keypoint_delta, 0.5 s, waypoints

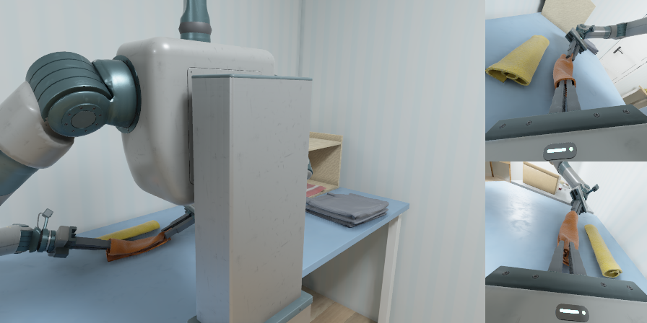R -271 526 1153, -74 31 -59, -66 -20 72, 13. L -432 516 1029, 80 33 51, 58 -67 -47, 5. Base. Camera 563, 0 22 98, 100 -1 0

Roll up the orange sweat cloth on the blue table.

R501465498497497501503500495 L497473497501494501508491495 B500500500
